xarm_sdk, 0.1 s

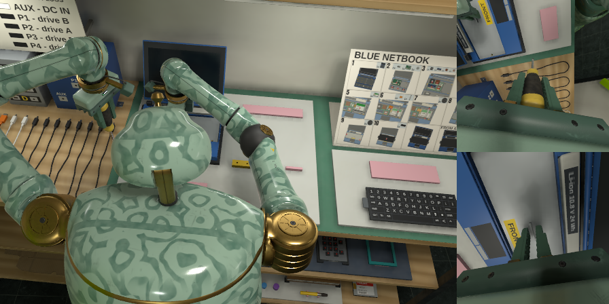R 562 67 882, -1 2 -100, 100 0 -1, 12. L 417 222 1053, 1 0 -100, -90 43 -1, 29. Base. Camera -246 -124 1842, 60 3 -80, 8 -100 3
right.set_servo_cartesian([562.1, 67.3, 881.7, -179.4, -1.1, 90.1])
right.set_gripper_position(94)
left.set_servo_cartesian([416.9, 221.8, 1052.6, -179.4, 0.1, -115.2])
left.set_gripper_position(223)
base.move(0.0, 0.0, 0.0)

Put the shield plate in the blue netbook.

right.set_servo_cartesian([561.7, 67.7, 885.1, -179.4, -1.1, 90.1])
right.set_gripper_position(140)
left.set_servo_cartesian([417.0, 221.7, 1052.7, -179.4, 0.2, -115.2])
left.set_gripper_position(2)
base.move(-0.1, -0.1, 0.0)
